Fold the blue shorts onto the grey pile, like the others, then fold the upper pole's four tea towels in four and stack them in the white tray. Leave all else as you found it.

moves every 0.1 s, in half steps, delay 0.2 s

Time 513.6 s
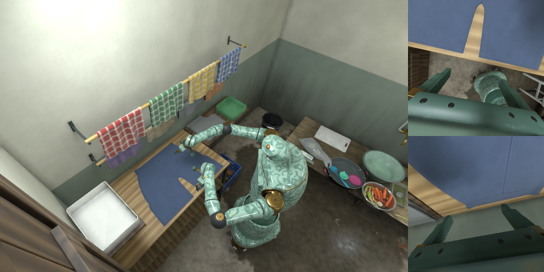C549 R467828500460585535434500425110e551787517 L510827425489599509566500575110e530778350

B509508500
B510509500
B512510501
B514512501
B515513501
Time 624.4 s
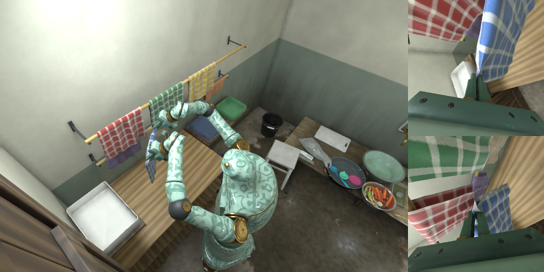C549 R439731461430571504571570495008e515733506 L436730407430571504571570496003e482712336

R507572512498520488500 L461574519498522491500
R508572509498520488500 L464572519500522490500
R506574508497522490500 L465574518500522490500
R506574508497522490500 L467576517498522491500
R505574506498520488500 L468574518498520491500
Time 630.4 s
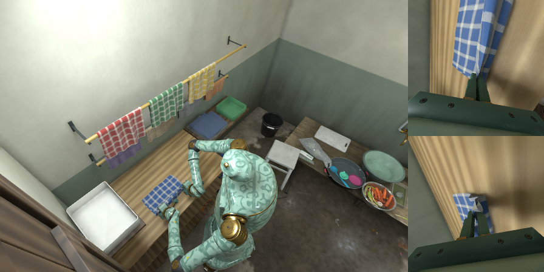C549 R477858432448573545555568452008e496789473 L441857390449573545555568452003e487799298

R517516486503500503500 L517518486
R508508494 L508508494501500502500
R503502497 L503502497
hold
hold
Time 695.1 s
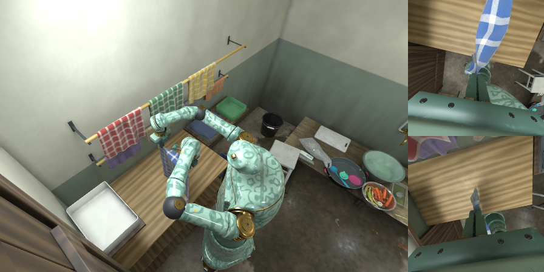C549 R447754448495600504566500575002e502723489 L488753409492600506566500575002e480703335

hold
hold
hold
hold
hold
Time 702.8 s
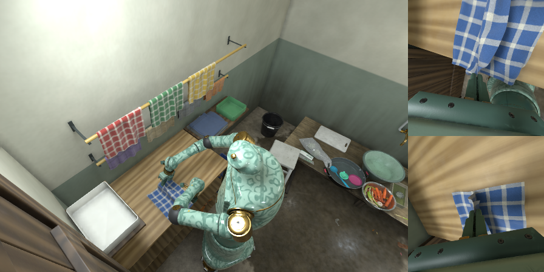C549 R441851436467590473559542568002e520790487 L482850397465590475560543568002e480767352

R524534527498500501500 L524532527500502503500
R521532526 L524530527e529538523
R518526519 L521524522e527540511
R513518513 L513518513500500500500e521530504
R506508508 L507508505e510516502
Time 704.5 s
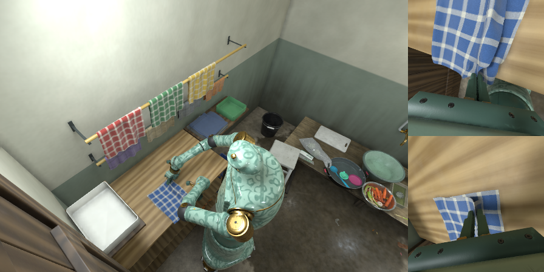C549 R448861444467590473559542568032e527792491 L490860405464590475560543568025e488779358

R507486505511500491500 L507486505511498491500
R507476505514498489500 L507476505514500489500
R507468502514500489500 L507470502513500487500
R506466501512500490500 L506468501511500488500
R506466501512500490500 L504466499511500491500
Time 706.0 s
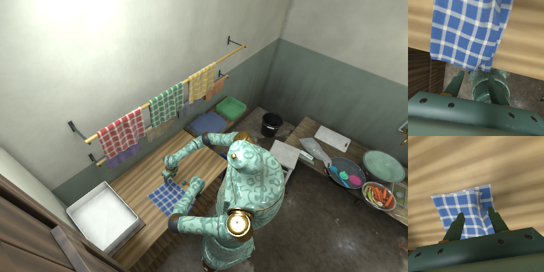C549 R450846444485599494565514574053e516784489 L491845405483598496565514574053e479771342

L480504482503500497488
L471510474505500496500
L467516472505500496492
L469520474505498496500
L475524482505498496495
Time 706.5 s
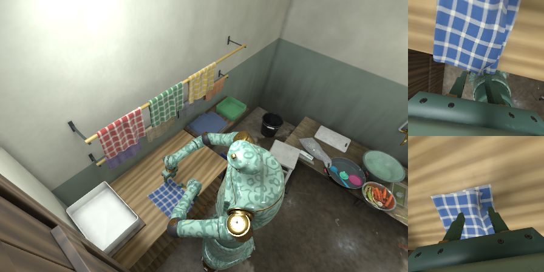C549 R450846443485599494565515574053e516784489 L486847400485599499566511575033e478772334

L482530491506500495500
L489534499506500495500
L493544501505500493500
L495548504505500493496
L501536504506500495500
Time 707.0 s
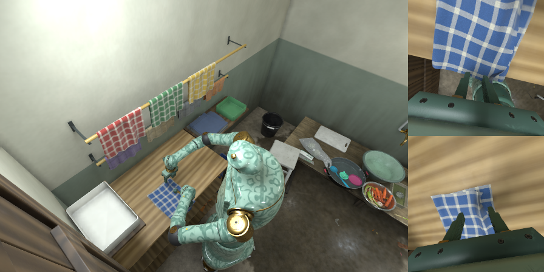C549 R450846444485599494565514574053e516784489 L481856398490599503566504575028e481777329

L506522508505500496500
L516510520
L529504533
L534500539
L534498539498500501500
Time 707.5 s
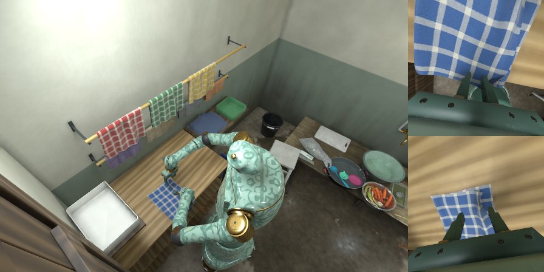C549 R450846443485599494565514574053e516784489 L484862402494600506566500575024e483782332

L537498539497500503500
L536498538497500503503
L524498527498500504500
L514494514497500505505
L507482502497500505500
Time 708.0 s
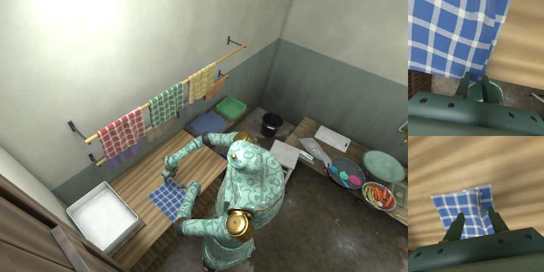C549 R450846444485599494565514574053e516784489 L492862412492600504566503575027e486784343

L505470496497500505506
L505458493497500505500
L506448492495500504500
L505454493495500504500
L503466495
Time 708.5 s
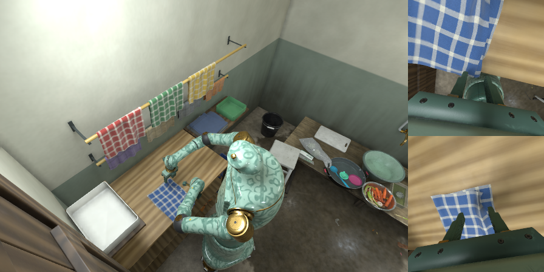C549 R450846444485599494565515574053e516784489 L494853411487599501565508575037e483779345

L503482497
L502494499498500501503
hold
L500500500500500500500
hold
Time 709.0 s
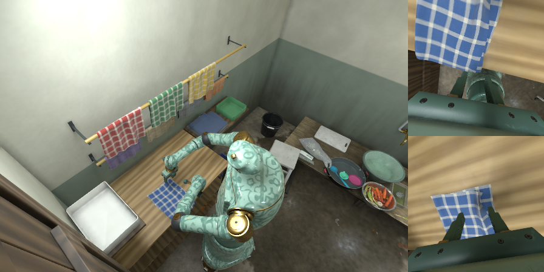C549 R450846444485599494565514574053e516784489 L495849411485599499565510575040e482776345

hold
B499502499
B495507496
B490514492
R505496496500500500500 B485521488
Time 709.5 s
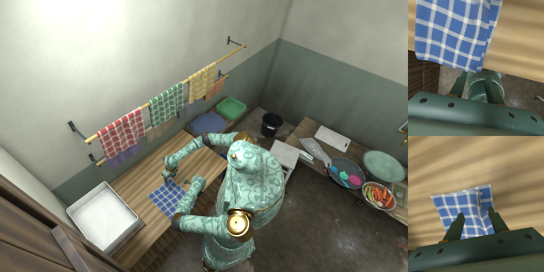C549 R451846443485599494566515574053e517784488 L495849410486599499566510575040e482776344

B481528485
B477533481
B474537479
L502498499 B472540477
B471542476
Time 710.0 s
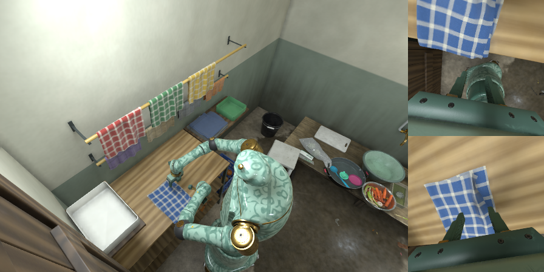C549 R463846433485599494570515570053e532784474 L505849397485599500570510571040e488776332

B471542477
B473540478
B475536480
B478531482
B481526485
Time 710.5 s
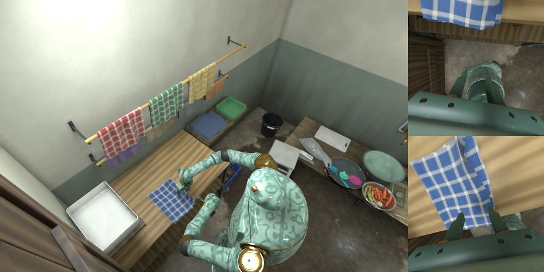C549 R478846417484599496576515564053e550784453 L517849378485599502576510565040e495776316

B486520489
B492513493
hold
hold
hold
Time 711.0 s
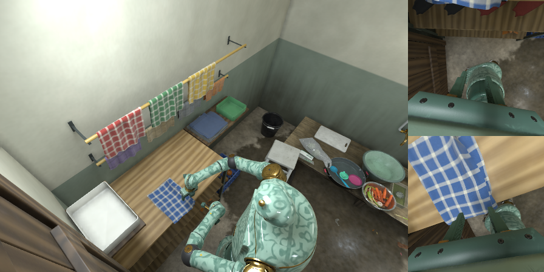C549 R484846411484599497578514561053e557784444 L521849370486599502578510562040e497776308

hold
hold
hold
hold
R508500501498508504500 L492500496498508504500
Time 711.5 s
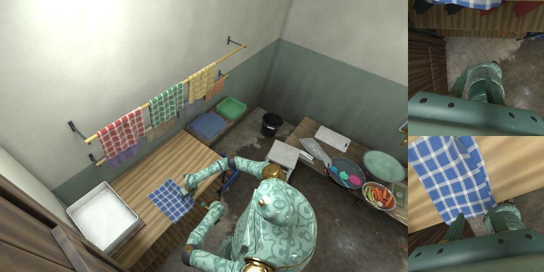C549 R484846411484599496578515561053e557784444 L521849371486599502578510562040e497776308

R517498499496516508500 L482500491496516508500
R526498500493524511500 L471498487492524512500
R528500500492528512500 L463498486490528513503
R530500499493532513500 L461500488490530516500
R527500496493532513500 L463500486490532516500
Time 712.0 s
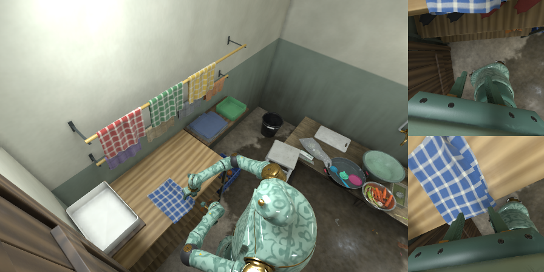C549 R489846411475597496586524544053e565785448 L515849368477597500587521545043e495774308

R525500495491532515500 L463500489490532516500
R525500495491532515500 L463500489490532516500
R523500494493532513500 L464502491491532518500
R522500492493532513500 L465500492491532518503
R519500492493532513500 L467500494490532516500
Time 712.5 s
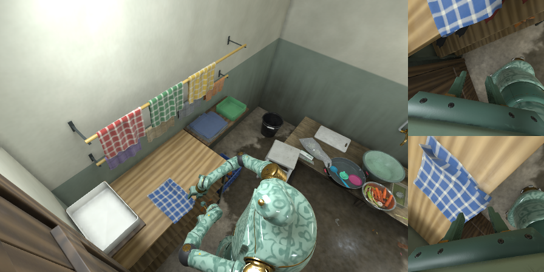C549 R496846410462593498591538517053e576789451 L505849366463593500591536518043e494772307

R516502492491530515500 L468502495493530516500
R514504489498528520500 L468504495498528520500
R513504484503526523500 L467504498502526524500
R512506483506524526500 L466506499506524526500
R512512483509524526500 L467510501510524528500
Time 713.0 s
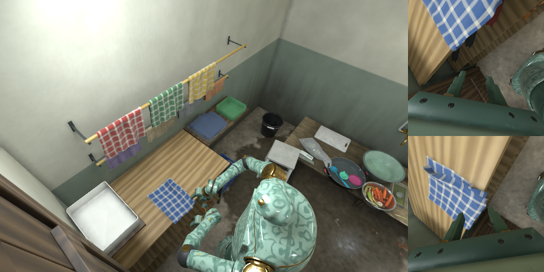C549 R500846407448585507585553491053e585795448 L496850364448585507584553491046e493771306

R510516481510524528500 L470514501510522528500
R508518481510524528500 L470516501510522528503e505522483
R508522481510522528500 L470518501510524528500e508530475
R505524481510522528500 L471520503509524526500e511536473
R503524482510524528500 L472520507510522528500e514536476
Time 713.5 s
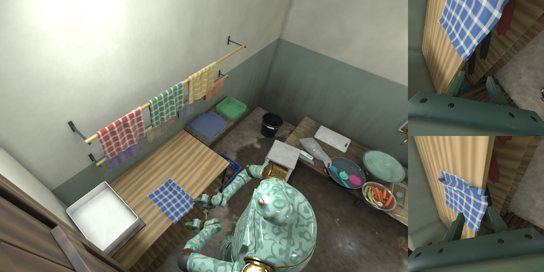C549 R502851403432568526565573480053e592805437 L488854365431568526565574480049e494776301

R503524487510524528500 L474520509510522528500e515536477
R498524491511522530500 L475520510511522527500e518536480
R496524495513520528500 L476520512514522527500e522536482
R493524498516520526500 L475518513517520527500e525538487
R488526502519518526500 L474518516520518528503e531542490
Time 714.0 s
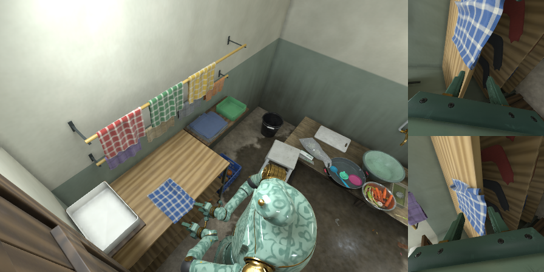C549 R502858400424545547539589477053e594813421 L480859368424545547539589477049e498785296

R485528504520516528500 L475520517520516528500e537546498
R482528507519516526500 L478520518520516525500e542544504
R485522507516514520500 L483516514516512520500e539536510
R491514505511508514500 L488510510511508514500e530526509
R497508503505504506500 L494504505506504508500
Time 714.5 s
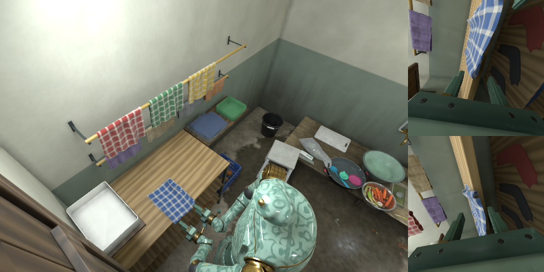C549 R498865401425517564513598489053e586816404 L474864372425518563514598489052e508796296

hold
hold
hold
L500500500
hold
R498500501 L498500501
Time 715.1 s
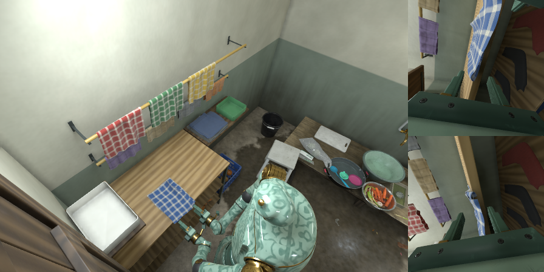C549 R498866401426514565511599491053e585817402 L473865373425514565510599491052e510798297

R495500504 L495500504
R492498506500500500497 L494500508e503502500
R491500508500500500497 L492498509e504502499
R492500506 L492500506e506502501
R494500505 L492498506
R492500506 L492500506500500500497
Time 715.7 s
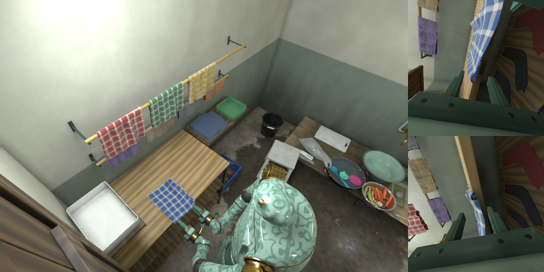C549 R496866403426514565511599491050e583816402 L472865374425514565510599491052e511799297

R491498508 L491498508
R492498506 L492500509
R492500506 L491498508
R492500506 L492500506e504504499
R492500506 L491500508e507504499
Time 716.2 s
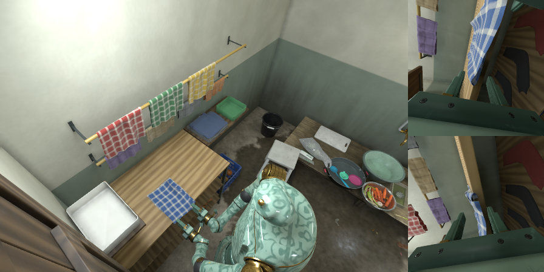C549 R494866404426514565511599491050e581816403 L469865376425514565510599491049e512799299

R492500506 L492500506
R492500506 L492498506
R492500506 L492500506
R491498505 L494500508
L497500505
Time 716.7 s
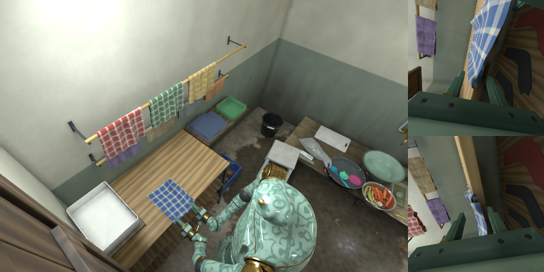C549 R491866406426514565511599491050e580815403 L467865378425514565510599491049e513799301

R498500501
hold
hold
R502500499500500500490 L499500498500500500490
hold
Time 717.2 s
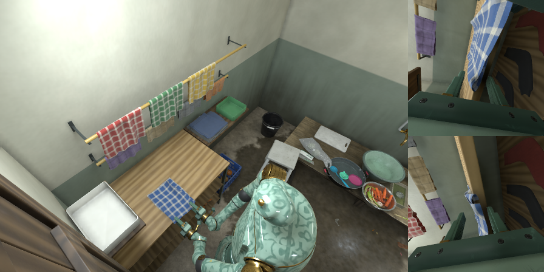C549 R490866407426514565511599491047e579815403 L466865379425514565510599491049e514799302

hold
hold
R500498500500500500490 L500498500500500500490
hold
hold
